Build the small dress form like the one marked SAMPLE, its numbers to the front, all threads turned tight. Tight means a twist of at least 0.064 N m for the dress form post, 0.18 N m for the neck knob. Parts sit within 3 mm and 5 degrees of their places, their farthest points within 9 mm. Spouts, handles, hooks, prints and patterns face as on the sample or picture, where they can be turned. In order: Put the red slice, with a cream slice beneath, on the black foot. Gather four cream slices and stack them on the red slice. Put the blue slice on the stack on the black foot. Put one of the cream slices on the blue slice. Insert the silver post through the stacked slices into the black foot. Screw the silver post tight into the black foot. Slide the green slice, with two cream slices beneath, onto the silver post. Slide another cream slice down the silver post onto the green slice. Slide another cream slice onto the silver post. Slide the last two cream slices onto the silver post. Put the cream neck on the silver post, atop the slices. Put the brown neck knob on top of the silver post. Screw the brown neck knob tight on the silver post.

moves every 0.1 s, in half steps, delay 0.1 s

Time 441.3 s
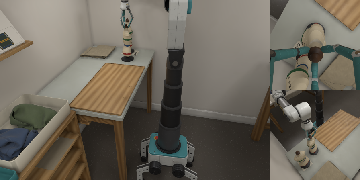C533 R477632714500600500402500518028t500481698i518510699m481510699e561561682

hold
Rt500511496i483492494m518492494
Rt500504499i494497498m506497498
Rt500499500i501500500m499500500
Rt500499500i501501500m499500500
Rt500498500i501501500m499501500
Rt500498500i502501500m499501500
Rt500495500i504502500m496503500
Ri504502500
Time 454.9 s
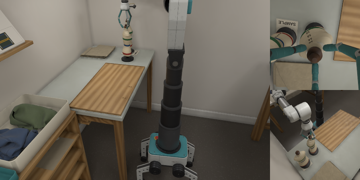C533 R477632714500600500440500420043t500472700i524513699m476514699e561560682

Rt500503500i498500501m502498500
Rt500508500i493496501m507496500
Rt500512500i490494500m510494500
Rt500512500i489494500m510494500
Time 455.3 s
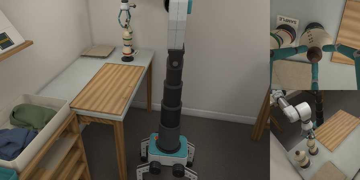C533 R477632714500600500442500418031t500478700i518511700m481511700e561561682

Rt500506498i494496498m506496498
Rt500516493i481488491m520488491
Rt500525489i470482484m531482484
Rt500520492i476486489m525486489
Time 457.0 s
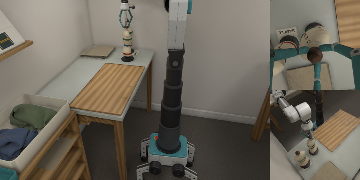C533 R477633714500600500417500445027t500480698i518505698m486514698e561561682

R502498498500452500500i461493484m524466484
R502498498500464500500
hold
Ri466490485m530469483
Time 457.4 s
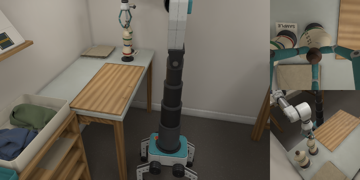C533 R477633713500600500430500429026t500480698i514509698m481511699e561561682

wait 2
Rt500520493i475491490m525480489
Rt500507498i491497497m508492497
Rt500499500i500501500m499500500
Rt500499500i501501500m499500500
Rt500498500i501501500m498500500
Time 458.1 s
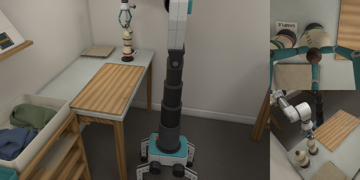C533 R477633714500600500431500428031t500478698i517510699m479512699e561561682

Rt500498500i501501500m498501500
Rt500497500i501501500m497501500
Rm499501500
Rt500499500i500501499
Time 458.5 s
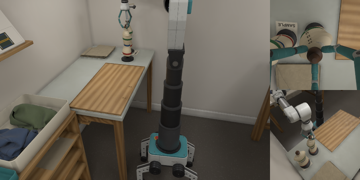C533 R477633714500600500430500428037t500475698i519512698m477513699e561561682

Rt500501500
R502494496502498500500
R502492498502488500500
R502490498500474502500i501500501
R502490498500448500500t500499500i504501501
R502492498500428500500t500498500
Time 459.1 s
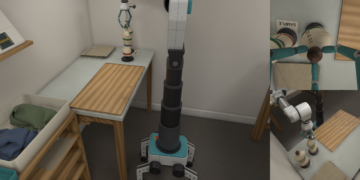C533 R477632714500600500437500423036t500476698i519513698m477513699e561561682

R502496496500438500500t500498501i503501501m499501501
Rt500498501i502501501
hold
Rt500502500i498498500m503498500
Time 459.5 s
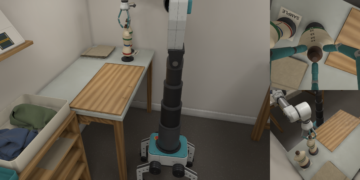C533 R477632714500600500463500407042t500473699i523514700m476514700e561561682

R502496498t500508500i493495500m508496500
Rt500512500i490494500m511494500
Rt500511500i490494500m510494500
Rt500508497i488493495m512493495
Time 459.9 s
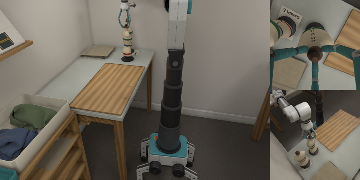C533 R477632714500600500464500407030t500479700i519511701m482511701e561561682

Rt500519492i475485488m525485488
Rt500528488i464479481m536479481
R502498496500510500500i465480483m534479483
R502498496500524500500t500527489m534479483
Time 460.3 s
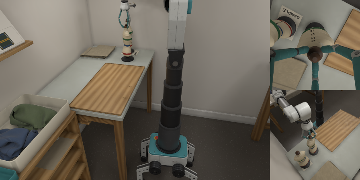C533 R477632714500600500463500407027t500480699i517510699m483511700e561561682

R502498496500548500500
R502498496500564500500t500526490i465481483m533478483
R502498496502554500500
R502498496502534500500i462486483m529474484
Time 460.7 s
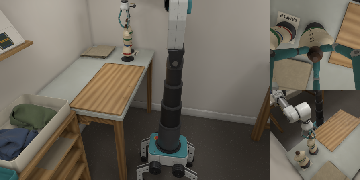C533 R477632714500600500441500419027t500480698i520506699m486514699e561561682

Ri460488482m527471484
Ri460490483m525470484
Ri460491483m525469484
Ri459492483m525468484
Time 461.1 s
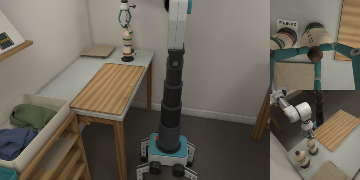C533 R477632714500600500434500425027t500480698i520505699m487515699e561561682

R502498496500492502500t500513496i480494494m514486494
R502498496500478502500t500501500i501500500m501500500
R502498498500472500500t500499500m500501500
Rt500499500i502501500m499501500
Rt500499500m499501500
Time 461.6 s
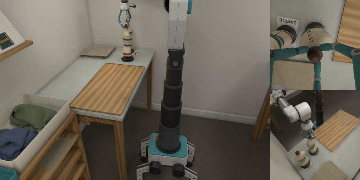C533 R477633714500600500442500418031t500478699i521506699m485516699e561561682

Rt500498500i502501500m498501500
Rt500492500i506506500m492502500
Ri505507500m491500500
Rt500496500i503506500m492499500
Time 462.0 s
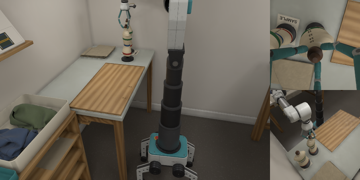C533 R477633714500600500444500417042t500472699i526510699m480518699e561561682

Rt500499501i500503500m496498500
R502484496t500494501i504505500m493501500
R502462496t500489500i509507500m490505500
R502436496
